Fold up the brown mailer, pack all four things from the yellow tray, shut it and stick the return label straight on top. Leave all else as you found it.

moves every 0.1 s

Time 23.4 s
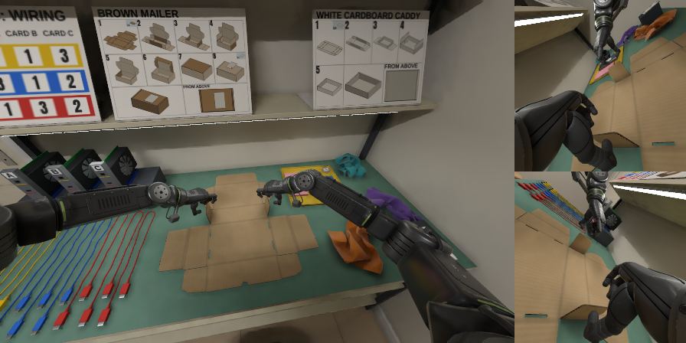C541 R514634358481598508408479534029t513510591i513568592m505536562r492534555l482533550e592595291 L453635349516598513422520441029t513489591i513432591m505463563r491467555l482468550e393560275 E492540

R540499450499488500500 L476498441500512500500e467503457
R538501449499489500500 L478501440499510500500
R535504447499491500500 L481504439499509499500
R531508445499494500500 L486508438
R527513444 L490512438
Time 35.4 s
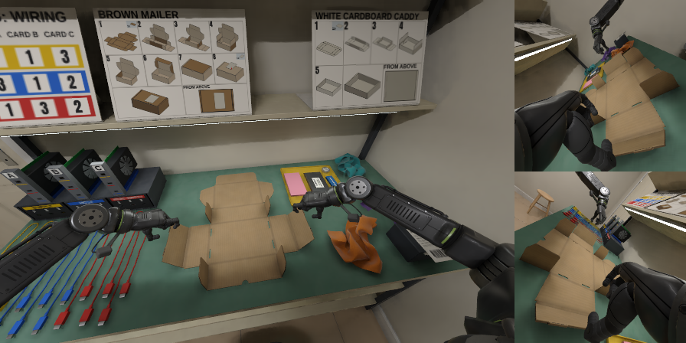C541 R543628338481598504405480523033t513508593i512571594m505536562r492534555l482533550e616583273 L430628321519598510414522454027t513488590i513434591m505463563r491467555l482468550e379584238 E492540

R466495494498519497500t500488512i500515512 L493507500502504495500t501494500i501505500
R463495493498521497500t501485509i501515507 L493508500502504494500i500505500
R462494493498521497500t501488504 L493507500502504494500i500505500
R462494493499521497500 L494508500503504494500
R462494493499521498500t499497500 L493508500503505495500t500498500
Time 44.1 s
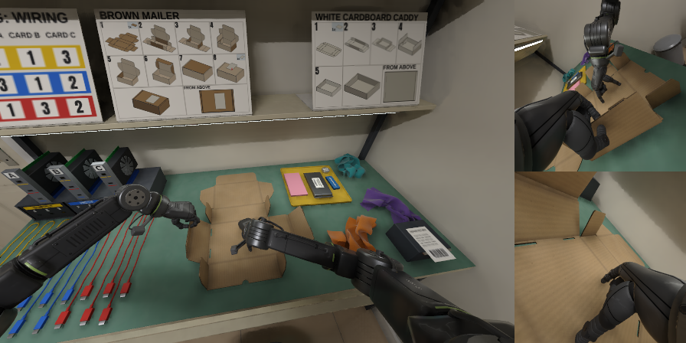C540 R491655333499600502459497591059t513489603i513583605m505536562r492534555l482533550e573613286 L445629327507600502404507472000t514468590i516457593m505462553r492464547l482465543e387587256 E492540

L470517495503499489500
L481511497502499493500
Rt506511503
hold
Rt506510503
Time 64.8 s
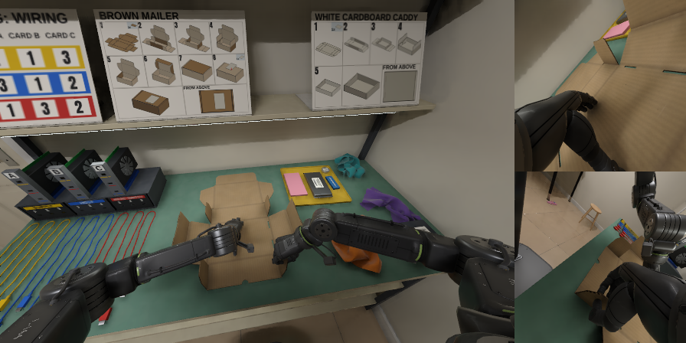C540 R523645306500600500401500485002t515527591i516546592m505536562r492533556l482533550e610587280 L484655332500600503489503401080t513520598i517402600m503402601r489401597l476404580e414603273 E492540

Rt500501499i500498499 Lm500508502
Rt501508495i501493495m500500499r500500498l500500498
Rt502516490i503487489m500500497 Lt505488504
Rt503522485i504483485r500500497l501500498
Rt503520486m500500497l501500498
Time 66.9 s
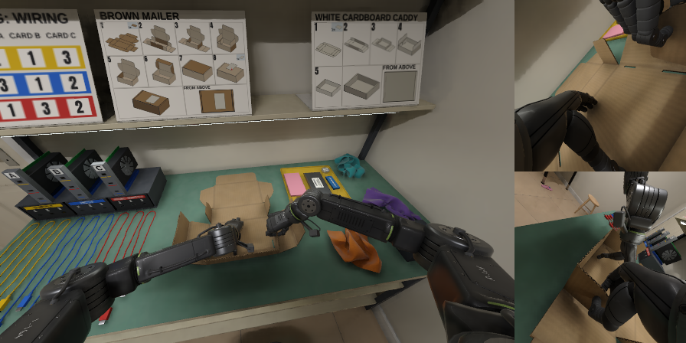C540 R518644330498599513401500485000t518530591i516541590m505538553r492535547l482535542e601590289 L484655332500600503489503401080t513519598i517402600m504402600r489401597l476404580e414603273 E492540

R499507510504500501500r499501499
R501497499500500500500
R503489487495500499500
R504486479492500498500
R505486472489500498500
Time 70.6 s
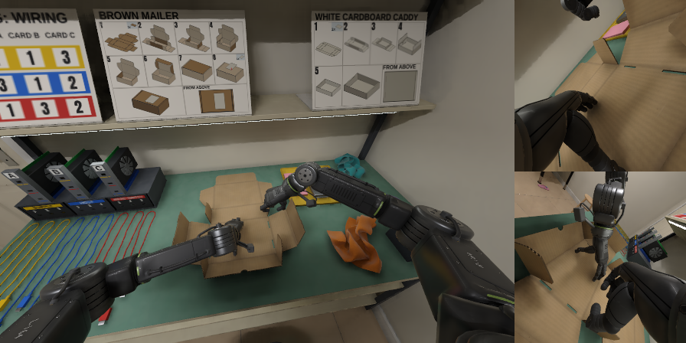C540 R516629344498599512401500485015t515520590i514559591m505536562r491534555l482533550e595585296 L484655332500600503489503401080t513519598i517402600m503402600r489401597l476404580e414603273 E492540

R492504555510500501500
R492504555510500502500e469499518
R492503555510500502500
R494502545508501501500 Lt504493503m500503502
R496502528506501500500
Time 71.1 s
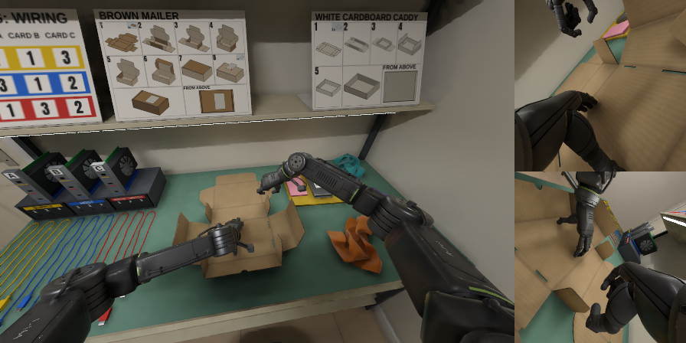C540 R513631368495597525401499484015t515520590i514559591m505536562r491534555l482533550e582585304 L484656332500600503489503401080t513519598i517402600m503402600r489401597l476404580e414603273 E492540

hold
hold
hold
hold
R500509500
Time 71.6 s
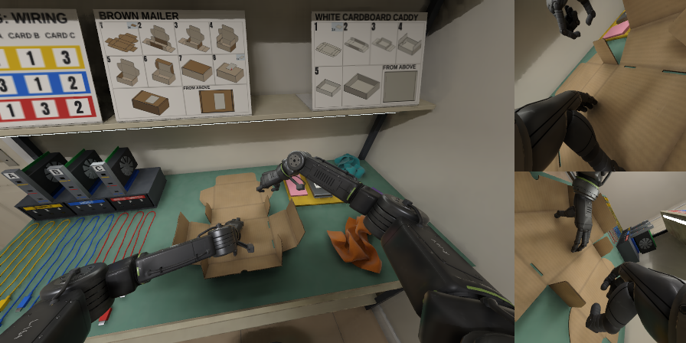C540 R513631370496596527401500485015t515520590i514559591m505536562r491534555l482533550e580585305 L484656332500600503489503401080t513519598i517402600m503402600r489401597l476404580e414603273 E492540

R500518500 Lm501503502
R499525500
R499526501
R499527500500499500500 Lm500502502
R500526500
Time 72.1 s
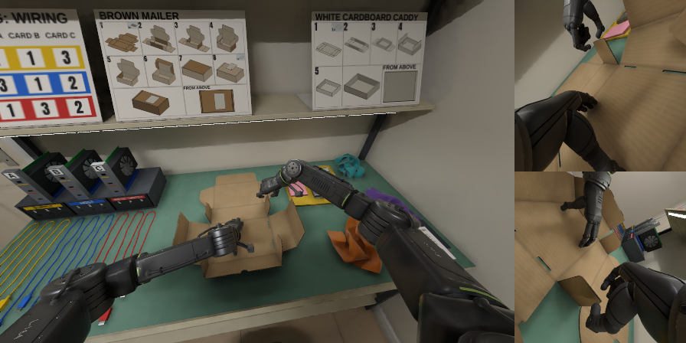C540 R513641370496596527401500484015t515520590i514559591m505536562r491534555l482533550e577589304 L484655332500600503489503401080t513519598i517402600m504402601r489401597l476404580e414603273 E492540

R500518500
R500510500
hold
Lm500502501
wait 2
R500500500t500505500i501495500 Lt504493503
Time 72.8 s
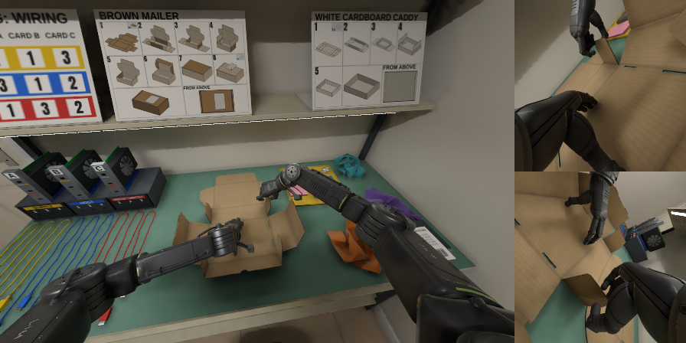C540 R513645370496596527401500484015t515520590i514559591m505536562r491534555l482533550e576591303 L484655332500600503489503401080t513519598i517402600m503402601r489401597l476404580e414603273 E492540

Lm500501501
hold
Ri500495500
hold
Rt500501500i500495500
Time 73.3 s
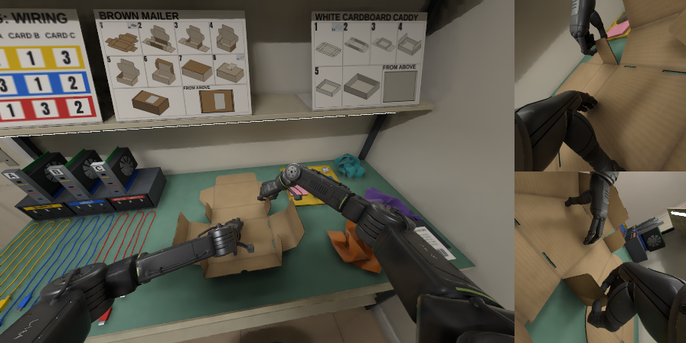C540 R513645370496596527401500484007t515525590i515553591m505536562r491534555l482533550e576591303 L484655332500600503489503401080t513519598i517402600m503402601r489401597l476404580e414603273 E492540

Rt500502500i501495500
Rt500503500i501495500
Rt500503500i501495500 Lt503494504
Rt500503500i500495500
Rt500503500i500496500 Lt503494503
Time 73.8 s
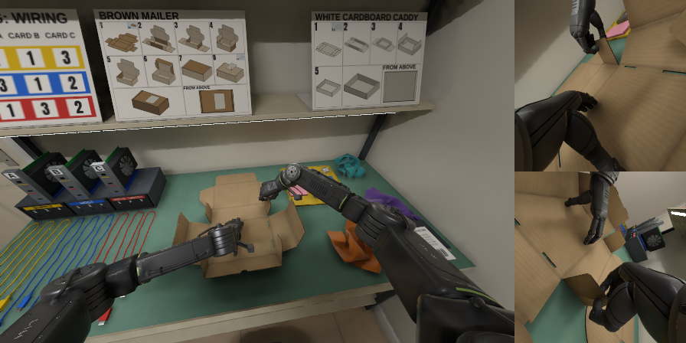C540 R513645370496596527401500484000t515529590i516545592m505536562r491534555l482533550e576591303 L484655332500600503489503401080t513520599i517402600m503402601r489401597l476404580e414603273 E492540

Rt500504500
Rt501503498i501496498 Lt503493502m500500501
Rt502512493i503489492m500500498r500500498l501500498
Rt503519486i505482484m500500497
Rt503521485i505481482r500500498 Lm500500501
Rt503522485i505480482m500500497r500500498l501500498 Lm500500501
Rr500500498 Lm500499500
Rm500500497r500500498l501500498
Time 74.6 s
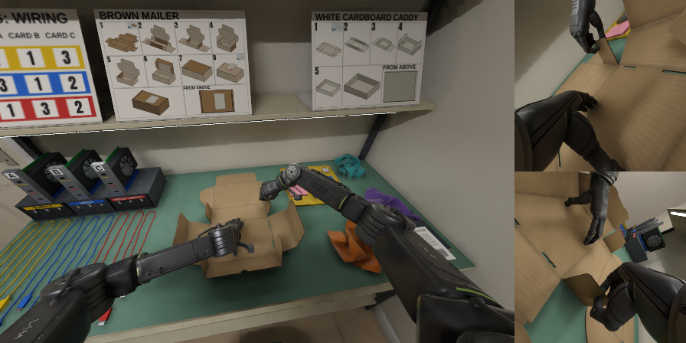C540 R513645370495596527401500484000t515531590i516543592m505537559r491534552l483533548e576591303 L484655332500600503489503401080t513520598i517402600m503402601r489401597l476404580e414603273 E492540

Ri505479481r500500498l500500498
R500498495 Lt503492503
R500493487498500499500m500500498r500500498l500500498
R500491479497500499500
R502492473495500499500 Lm500500501
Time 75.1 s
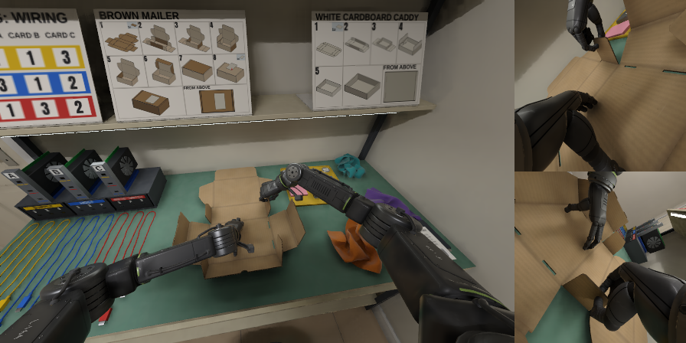C541 R513643367496596526401500484000t515532590i516543592m505537556r492534549l482533545e579590302 L484656332500600503489503401080t513520598i517402600m504402600r489401597l476404580e414603273 E492540

R504495470495500499500m500500498r500501498l500501499e522497492
R505499468
R505503467496500499500t505522483m500500498l500501499
R505508467 Lt504491503m498500501
R505513468
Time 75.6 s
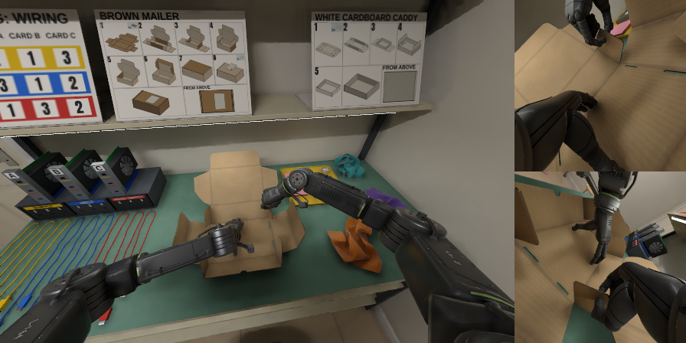C540 R514640356497597522401500484000t513532590i516543592m505537553r492535548l482534543e588589299 L484656332500600503489503401080t513520598i517402600m505402600r489401597l476404580e414603273 E492540

R505518470
R504521473 Lt505492503m498500501
R504522477
R503520484499500500500 Lm498501501
Lt505493503
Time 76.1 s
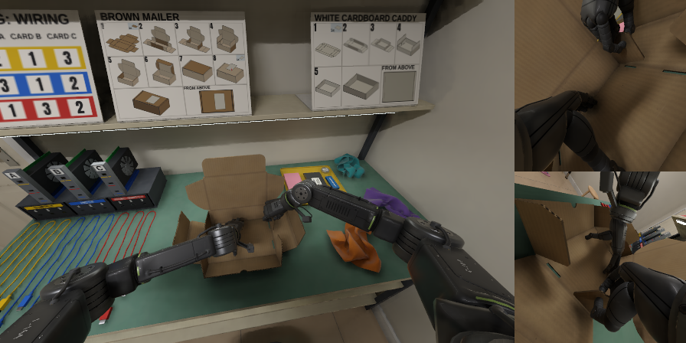C540 R516645345497598522401500484000t514531590i516542591m506538551r492535548l482534543e594591294 L484656332500600503488503401080t512519598i517402600m504401600r489401597l476404580e414603274 E492540

R501511497 Lm497501501
Lm497502501
Lt504493503
hold
hold
R501508500498501500500
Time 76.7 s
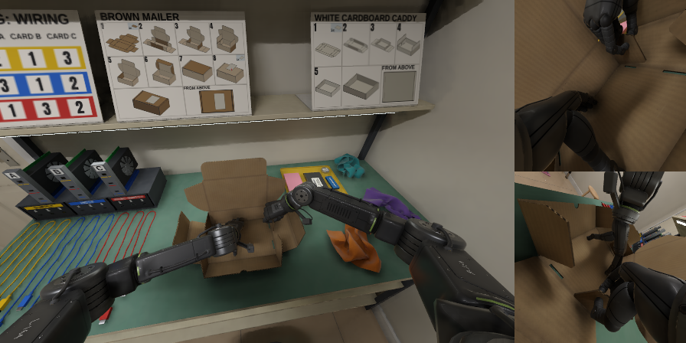C540 R516646345496597522401500484000t514531590i516542591m506539551r492535548l482534543e594592294 L484656332500600503488503401080t512519598i517402600m503401600r489401597l476404580e414603274 E492540

R502508499498502500500 Lm498502501
hold
R501507499
Lm498503501
Lt504493503
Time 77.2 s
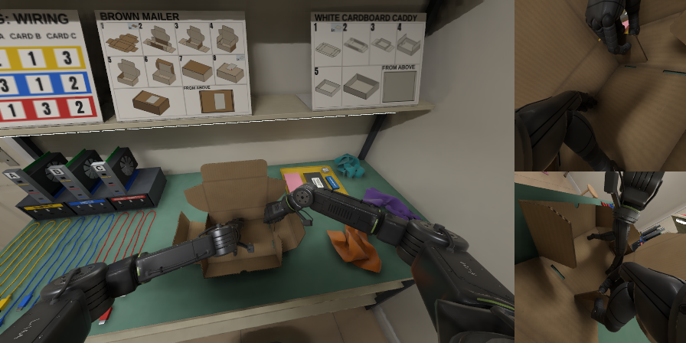C540 R516646344497597522401500486000t513531591i516542592m506539551r492535548l482534543e595592293 L484656332500600503488503401080t512520598i517402600m503401600r489401597l476404580e414603274 E492540

hold
hold
L498493499t504499502i500494496m498496497r500494496l500495496
L498478498t503505499i500491493m498492494r500492494l499494494
L496461495502497502500t503507497m500490493r500492494
L494451491503495505500t500508494i500495496m501494495l499496496e490473515
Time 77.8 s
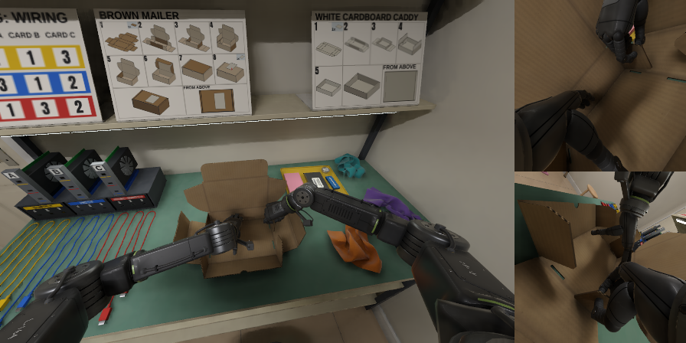C540 R517646343497598522401500486000t513531591i516542592m506538551r492535548l482534543e596592292 L483648331499600504490504401080t516523598i517394593m502393594r489393591l476400576e413601273 E492540

L493455487503493506500t497507493m502498498l499497496e489438536
L490464487502492507500e495407550
L486472488501491508500e506394550
L480476490499489510500e516396540
L473480491496486512500e524408529
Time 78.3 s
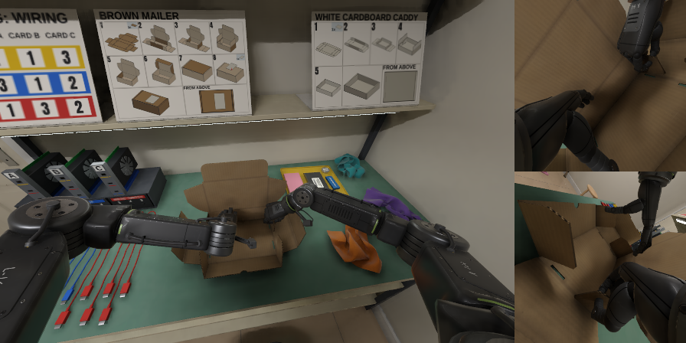C540 R516646343497598522401500486000t513531591i516542592m506538550r492535548l482534543e596592292 L480635326490599507499507400080t513529592i517393592m503392593r489392590l475399575e412569290 E492540

L468485492493484513500e526422518
L465493493490483514500e524442511
L464499495488483514500e520459506
L464502496487482514500e519471505
L468503497488484513500e517480504
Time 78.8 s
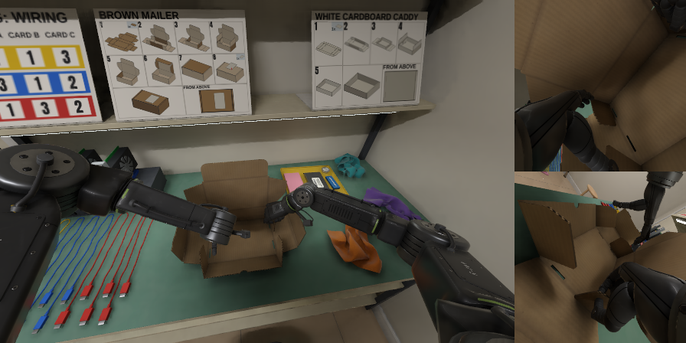C540 R516646343497598522401500486000t513531591i516542592m506538550r492535548l482534543e595592292 L466632323473596490522496403080t513529592i517393592m504392593r489392590l475399575e421546295 E492540

L479501498492489509500e512488503
L489501498
hold
hold
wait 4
L500500501
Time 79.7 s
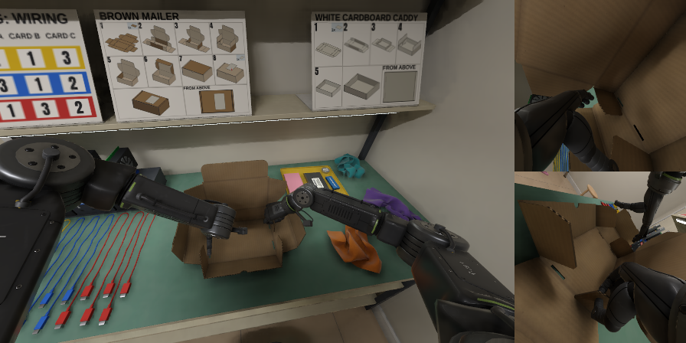C540 R516647343497598522401500486000t513531591i516542592m506538550r492535548l482534543e595592292 L460633322467592480532491406080t513529592i517393592m503392593r489392590l475399575e423543295 E492540

hold
hold
hold
L501507500497500499500e507500502
L502513501495500499500e510497503
L501516502492501498500e509501503
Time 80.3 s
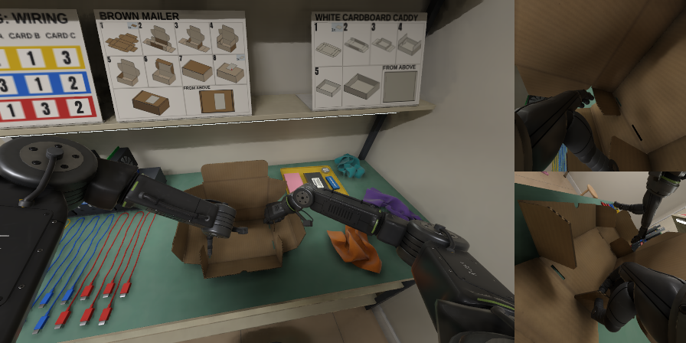C540 R517646343497598522401500486000t513531591i516542592m506538550r492535548l482534543e596592292 L461635322468592478532489406080t513529592i517393592m503392593r489392590l475399575e425543296 E492540

L501515502489501497500e504505502
L501514502488502497500
L501513502488503497500
L501509501
Lm502500501
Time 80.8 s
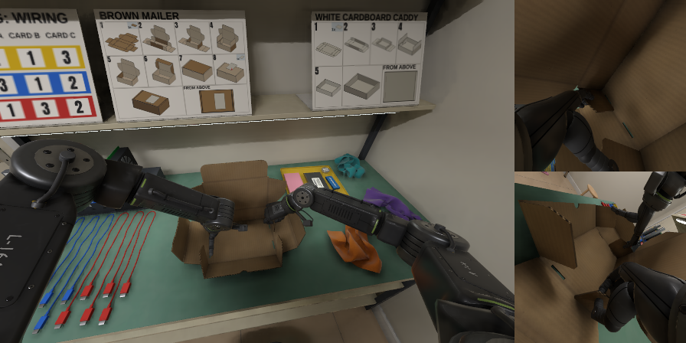C540 R517646343497598522401500486000t513530591i516541592m506538550r492535548l482534543e595592292 L461640322470589466528474408080t513529592i519392592m500392592r489392590l475399575e426545297 E492540

hold
L500503500
Li498502501m505501501
Li497502501
Rt502513493i502489492m500500501r500501500 Lm506502501
Rt499500500i500499500r500500499
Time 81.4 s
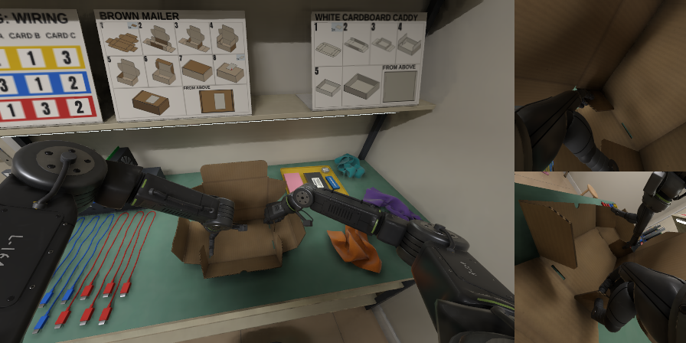C540 R516646343497598522401500486000t513530591i516541592m506539550r492535548l482534543e595592292 L461640323470589466528474408080t513529592i519392592m500392593r489392590l475399574e426546297 E492540

Rt500499500i500501500r500499500 Li496502501m507501501
R500505501t500498500i500502501r500499500 Lm507501501
Rt501499500i500503501m500500501 Li496502501m508501501
Rt500498500i499504501m500500502
Rt501493500i499511500m500499504r500500502l500499503 Li495503501m509501501
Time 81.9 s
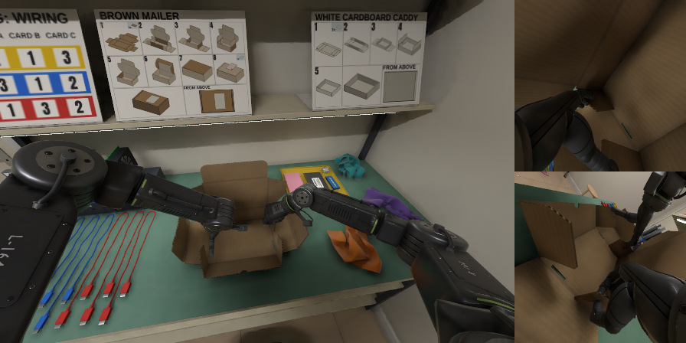C540 R516647343497598521401500486003t513526591i516545593m506539550r492534548l482534543e595592292 L461640323470589466528474408080t513529592i520392592m501393593r489392590l475398574e426546297 E492540

Rt500487499i498515499m499498510r500500504 Lm509501501
Rt500490500m499497512l500499505 Li494503501m510501501
Rt500497499m499499513 Lm510501500
Rt501503500m499501513r500501503l501500503 Li493503501m511501500
Rm499502513
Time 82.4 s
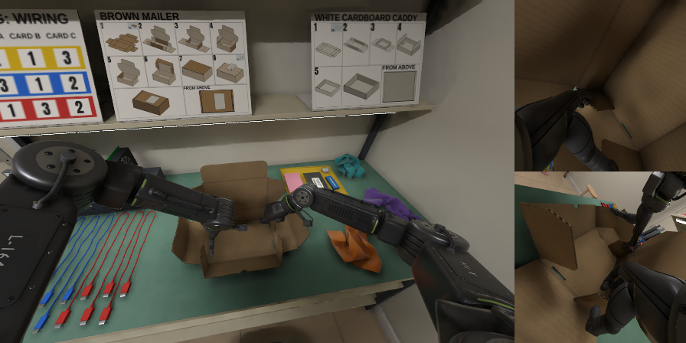C540 R517647344497598521401500486017t514518591i514559592m505536560r492534552l482533549e595592292 L461640323470589466528474408080t513529592i520392591m501393594r489392590l475398574e426546297 E492540

Rm499504517r500500503 Li492503502m511501500
Rm500501502r500500502l500500501
R500498497r499499503 Li491503502m512500500
R501491492m500498496
R502482487m500499497r500499504 Li490503501m513500499
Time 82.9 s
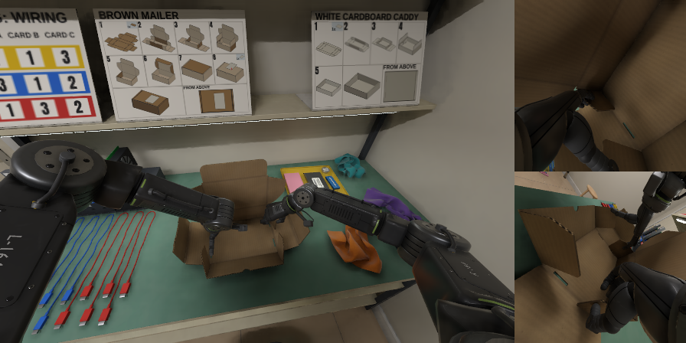C541 R517646342497598521401500486016t514520591i514559592m505537565r491534553l482533550e596592291 L461640322470589466528474408080t513529592i520393593m501393594r489392590l475398574e426545296 E492540

R502475483r500500503 Lm513500499
R502471479m500500498
R502470476499500500500 Li489503501m514500499
R504472471496500499500r500500499
R507475465491500498500r500500499
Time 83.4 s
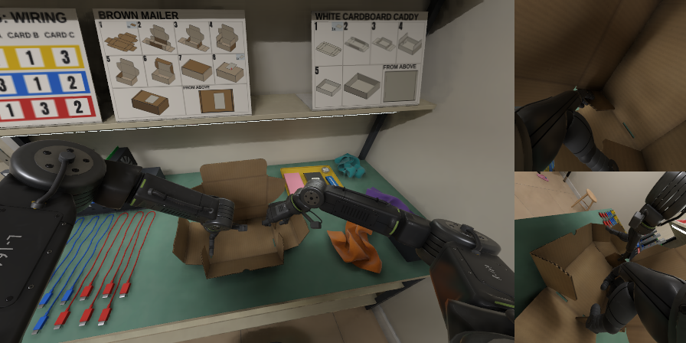C541 R518634332497598519401500486016t514520591i514559592m505536562r491534556l482533550e602587289 L461640322470589466528474408080t513529592i520392592m501392593r489392590l475398573e426545296 E492540

R510479459486500498500e516484493 Li488504501m515501500
R511482455483500498500
R509486461485500498500 Li487505501
R506491475 Lm516501499
hold
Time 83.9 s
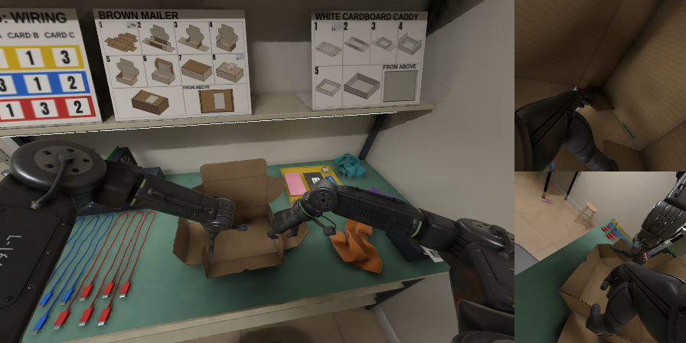C541 R522628317500600502401500487016t514520591i514559592m505536562r491534555l482533550e608582285 L461640322470589466528474408080t513529592i520392592m502392593r489392590l475398573e425545296 E492540

Li486505501m517501499
hold
R499500499499500500500
R499501500 Li485505501m518501499
R499508501499499500500 Li485506501
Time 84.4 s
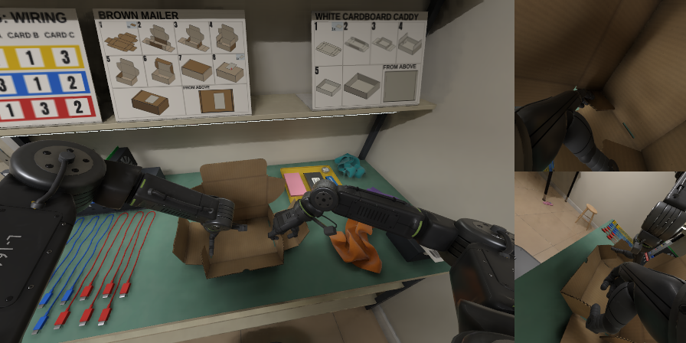C541 R522628317500600500401500486016t514520591i514559592m505536562r491534555l482533550e608581285 L461640322471589466528474408080t513529592i520392592m502392593r489392590l475398573e425545296 E492540

R500516502 Li484506501
R500522503500498500500
R500524503500498500500 Lm519502499
R500524504500498500500 Li483506501
R501523504500498500500 Li483507501
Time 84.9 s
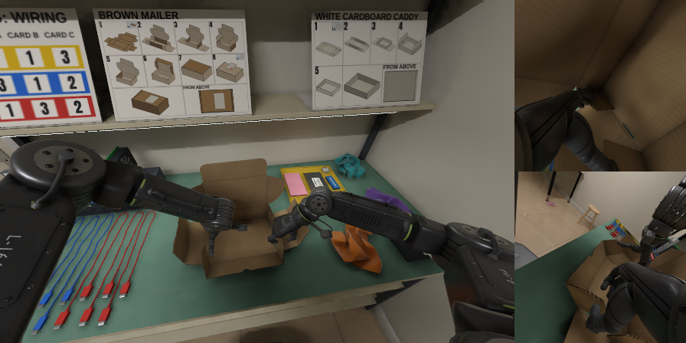C541 R522636318500600499401500484016t514520591i514559592m505536562r491534555l482533550e607585285 L461640322471589466528474408080t513529592i520392592m502392593r489392590l475398573e425545296 E492540

R500516502 Lm520502499
Li482507501
hold
Lm521502498
Li481507501
Li481508501
Rt500505500i500495500
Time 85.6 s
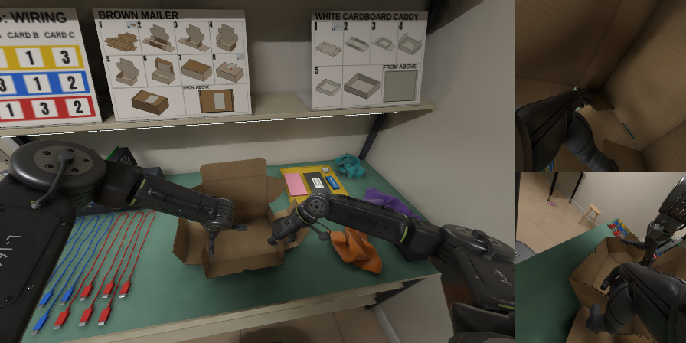C541 R522640319500600499402500483015t514520591i514559592m505536562r491534555l482533550e606587285 L461640322471589466528474408080t513529592i520392592m502393593r489392590l475398573e425545296 E492540

Li480508502
Ri500495500
Ri501495500 Li480509502
Rt500501500i501495500 Li479509501m522502499
Rt500502500i501495500
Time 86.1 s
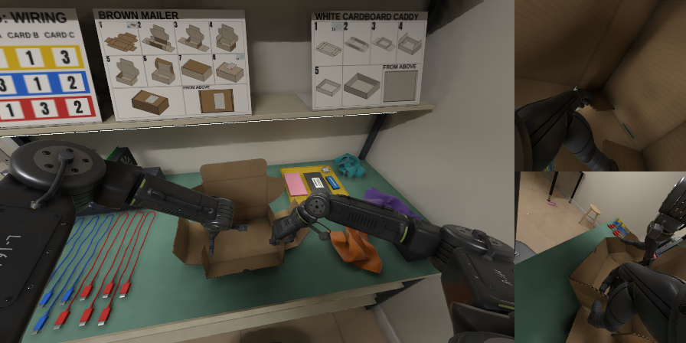C541 R522640319500600499402500483007t514525591i515552592m505536562r491534555l482533550e606587285 L461640322471589466528474408080t513529592i520393592m502393593r489392590l475398573e425545296 E492540

Rt500503500i500495500 Lm522501499
Rt500503500i500495500
Rt500503500i500495500
Rt500503500i501495500 Lm522502498
Rt500504499i501496499
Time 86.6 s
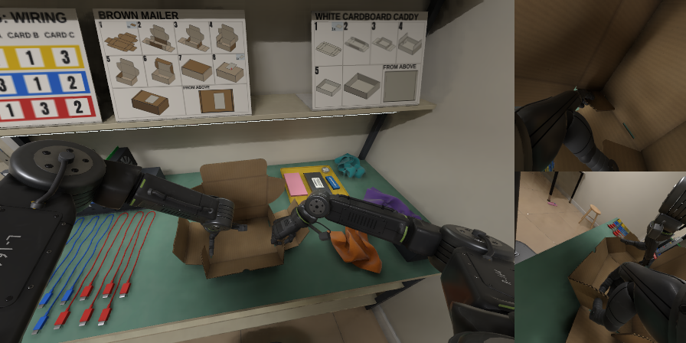C541 R522640319500600499402500483000t514529591i516545592m505536562r491534555l482533550e606587285 L461640322471589466528474408080t513529592i520393592m502392594r489392590l475398573e425545296 E492540

Rt500504499
Rt501503498i501496497
Rt502512493i502488492m500500498r500500498l500500498
Rt503519487i504481485m500500497l501500498
Rt503521485i504480482r500500497
Rt503522484i505479481m500500497l501500498 Li479509500
Rr500500498 Lm522501497
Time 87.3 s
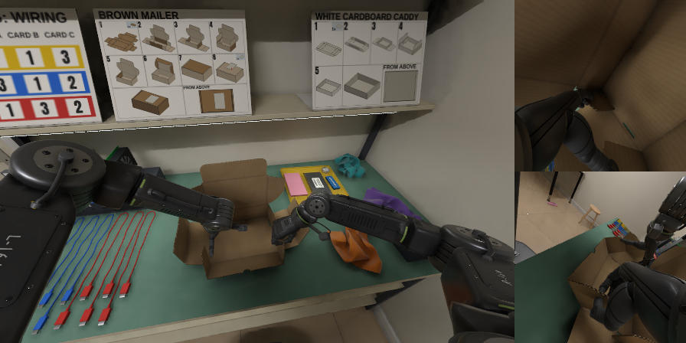C541 R522640319500600499401499483000t515531590i516543592m505537560r491534553l482533548e606587285 L461640322471589466528474408080t513529592i520393592m502392594r489392590l475398573e425545296 E492540

Rm500500497r500500498l500500498
Rr500500498l500500498
hold
R498501504501500500500m500500498r500500498l500501498 Li479510502
R494502512503500500500
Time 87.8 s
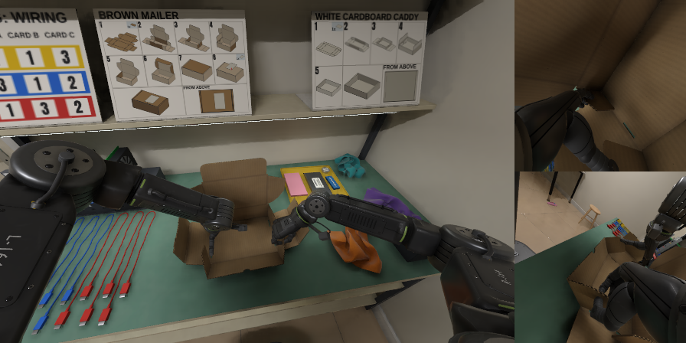C541 R522640319499600500401499483000t515531590i516543592m505538556r492534550l482534545e606587285 L461640322471589466528474408080t513529592i520392591m502392593r489392590l475398573e425545296 E492540

R491504519506500500500
R491507523508500501500m500500498r500501498l500501499 Lm522502499
R492510524510500501500 Li479511502
R492513523510500502500
R492515520509500502500t502524483i505481482m500500498r500501499l500501499 Li479511502
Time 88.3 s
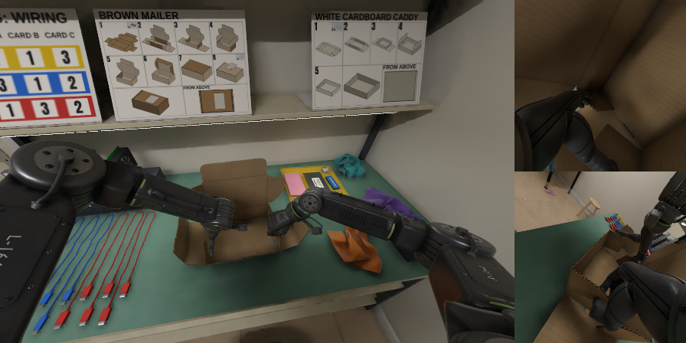C541 R519643329498599511401500483000t516530591i516541591m505538554r492535548l482535543e602589288 L461640322471589466528474408080t513529592i520393592m502392593r489392590l475398573e426545296 E492540

R492515518507500501500
R493512513505500501500
R496508508
R498504503502500500500 Li479511502
hold
